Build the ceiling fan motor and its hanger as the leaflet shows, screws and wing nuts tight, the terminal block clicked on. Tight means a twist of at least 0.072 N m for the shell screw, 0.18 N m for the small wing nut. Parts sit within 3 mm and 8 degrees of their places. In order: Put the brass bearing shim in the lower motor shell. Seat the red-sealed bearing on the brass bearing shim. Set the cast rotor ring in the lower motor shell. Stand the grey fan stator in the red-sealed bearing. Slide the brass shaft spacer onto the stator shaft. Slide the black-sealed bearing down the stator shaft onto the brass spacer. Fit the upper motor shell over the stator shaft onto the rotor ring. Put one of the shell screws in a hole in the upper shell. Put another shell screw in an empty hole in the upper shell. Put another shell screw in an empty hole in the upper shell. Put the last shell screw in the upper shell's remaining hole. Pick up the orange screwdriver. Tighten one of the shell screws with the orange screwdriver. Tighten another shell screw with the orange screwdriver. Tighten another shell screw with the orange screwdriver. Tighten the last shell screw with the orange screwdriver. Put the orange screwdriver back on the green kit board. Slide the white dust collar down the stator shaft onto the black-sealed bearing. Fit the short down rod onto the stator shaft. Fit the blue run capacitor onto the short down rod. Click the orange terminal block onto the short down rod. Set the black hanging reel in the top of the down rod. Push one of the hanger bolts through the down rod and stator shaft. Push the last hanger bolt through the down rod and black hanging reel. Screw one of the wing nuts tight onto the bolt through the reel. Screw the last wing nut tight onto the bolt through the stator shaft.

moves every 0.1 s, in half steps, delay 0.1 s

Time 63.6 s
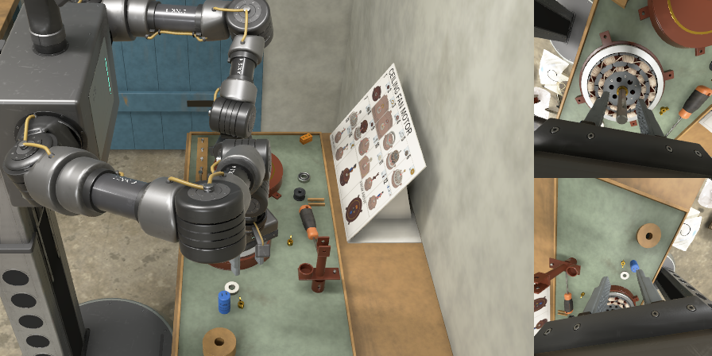C543 R501773475500600500415500447046e487681421 L491793534500600500595500530047e498693587

L504424508
L510432514
L526446531
L542458551
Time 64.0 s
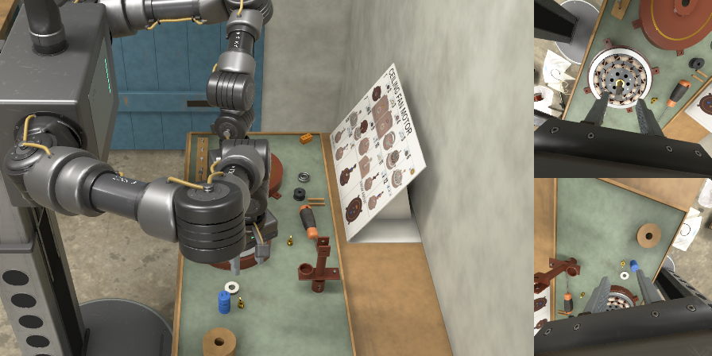C543 R501773475500600500415500447046e487681421 L494778538501600500595499530047e497682593

L557476571
L570490588
L574506595
L576518596e494506570
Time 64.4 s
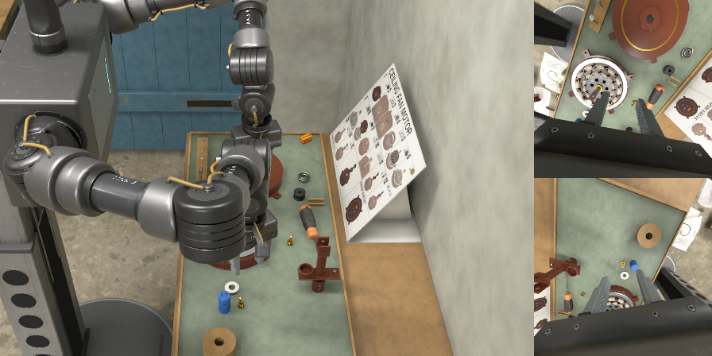C543 R501773475500600500415500447046e487681421 L508775555500600500595500530047e496680609

L573530593
L572536590
L570546588
L569556585
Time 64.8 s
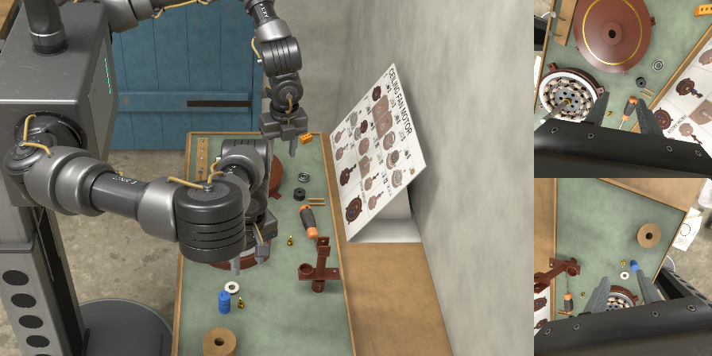C543 R501773475500600500415500447046e487681421 L524783574500600500595500530047e495685621

L563568579
L555576570
L542580551
L529576533
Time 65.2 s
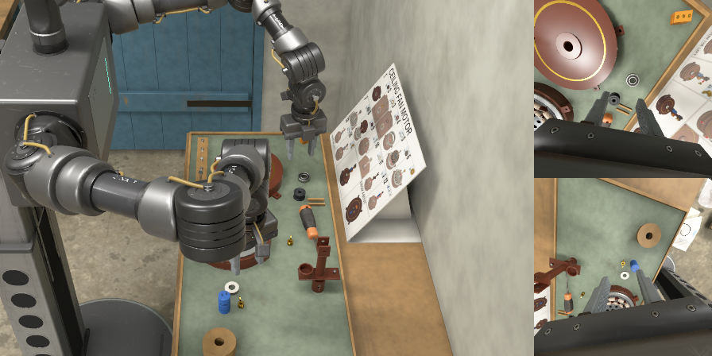C543 R501773475500600500415500447046e487681421 L535799589499600500595501530047e496696624

Re500500500 L514558515e504552495
L505536504e503534499
L499516502e501520503
hold
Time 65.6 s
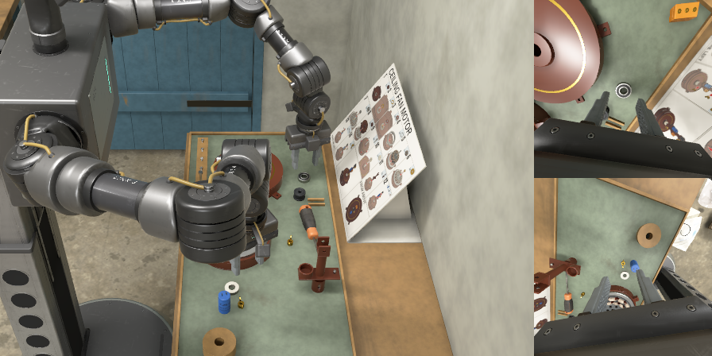C543 R501773475500600500415500447046e487680421 L537808592500600500595500530047e497704624

R500500500 L500500500500500500500
L499502497
hold
hold
